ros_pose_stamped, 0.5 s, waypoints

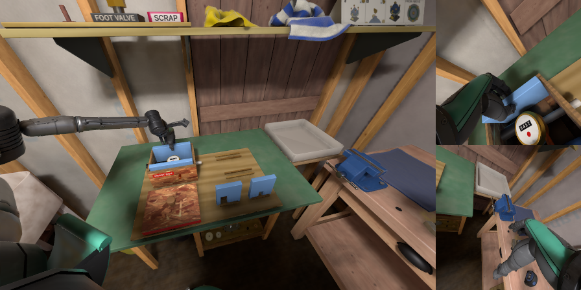R 397 -417 275, 0 0 -100, 100 0 0, 96, tips 15 -12 123, 21 106 124, 4 106 125, -13 107 122, -28 104 102. L 527 443 131, 1 1 -100, -86 -52 -1, 15, tips 15 -31 124, 21 -62 125, 4 -61 125, -13 -60 121, -28 -57 109. Base. Camera 91 31 571, 73 29 -62, 36 -93 -1
right_pose: {position: {x: 0.3971, y: -0.4167, z: 0.2747}, orientation: {x: -0.707, y: -0.707, z: 0.000, w: 0.001}}
right_gripper: {position: 0.0960}
right_thumb: {thumb_x: 0.0149, thumb_y: -0.0120, thumb_z: 0.1231}
right_index: {index_x: 0.0211, index_y: 0.1056, index_z: 0.1242}
right_middle: {middle_x: 0.0039, middle_y: 0.1063, middle_z: 0.1253}
right_ring: {ring_x: -0.0125, ring_y: 0.1067, ring_z: 0.1216}
right_little: {little_x: -0.0281, little_y: 0.1044, little_z: 0.1022}
left_pose: {position: {x: 0.5269, y: 0.4429, z: 0.1311}, orientation: {x: -0.871, y: 0.492, z: -0.002, w: 0.005}}
left_gripper: {position: 0.0150}
left_thumb: {thumb_x: 0.0150, thumb_y: -0.0312, thumb_z: 0.1240}
left_index: {index_x: 0.0208, index_y: -0.0616, index_z: 0.1248}
left_middle: {middle_x: 0.0036, middle_y: -0.0609, middle_z: 0.1253}
left_ring: {ring_x: -0.0129, ring_y: -0.0600, ring_z: 0.1212}
left_little: {little_x: -0.0276, little_y: -0.0571, little_z: 0.1093}
base: {forward: 0.0000, left: 0.0000, turn_left: 0.000}

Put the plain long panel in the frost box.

right_pose: {position: {x: 0.3973, y: -0.4167, z: 0.2746}, orientation: {x: -0.707, y: -0.707, z: 0.000, w: 0.001}}
left_pose: {position: {x: 0.5270, y: 0.4430, z: 0.1318}, orientation: {x: -0.871, y: 0.492, z: -0.002, w: 0.005}}
left_gripper: {position: 0.0299}
left_thumb: {thumb_x: 0.0151, thumb_y: -0.0237, thumb_z: 0.1241}
left_index: {index_x: 0.0208, index_y: -0.0700, index_z: 0.1249}
left_middle: {middle_x: 0.0036, middle_y: -0.0703, middle_z: 0.1253}
left_ring: {ring_x: -0.0129, ring_y: -0.0701, ring_z: 0.1213}
left_little: {little_x: -0.0281, little_y: -0.0695, little_z: 0.1093}
base: {forward: 0.0000, left: 0.0001, turn_left: 0.000}
